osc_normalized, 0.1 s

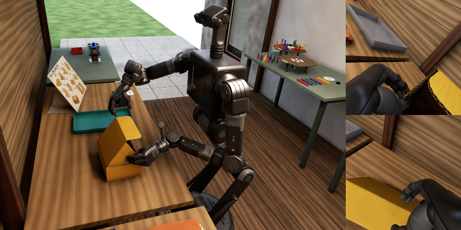R 434 -74 1061, -15 26 -96, 99 4 -14, 51, tips 15 14 124, 23 79 125, 6 80 126, -10 40 66, -21 39 59. L 442 104 918, 86 -40 -33, -43 -90 0, 1, tips 14 -38 124, 22 -54 125, 5 -54 125, -10 -43 56, -22 -42 51. Base. Camera 656 1136 1728, -33 -81 -48, -94 35 5

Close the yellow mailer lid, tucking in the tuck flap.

[0.001, 0.002, 0.000, 0.000, 0.000, 0.000, -0.07, 0.000, 0.000, 0.000, 0.000, 0.000, 0.000, 0.000, 0.000, 0.000, 0.000, 0.000, 0.000, 0.000, 0.000, 0.000, 0.000, 0.000, 0.000, 0.000, 0.000, 0.000, 1.00, 0.000, 0.000, 0.000, 0.000, 0.000, 0.000, 0.000, 0.000, 0.000, 0.000, 0.000, 0.000, 0.000, 0.000, 0.000, 0.000, 0.000, 0.000]
